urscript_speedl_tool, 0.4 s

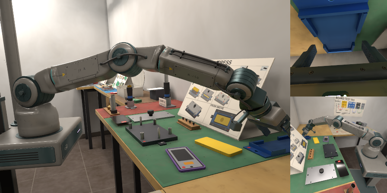R 393 251 671, 61 76 20, -31 0 95, 102. Base. Camera 283, -1 16 99, 100 6 0

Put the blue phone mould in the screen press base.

speedl(in_tool([0.020, -0.001, 0.025, 0.00, 0.00, 0.00]), a=5)
rq_move(19)
set_base([0.000, 0.000, 0.000])
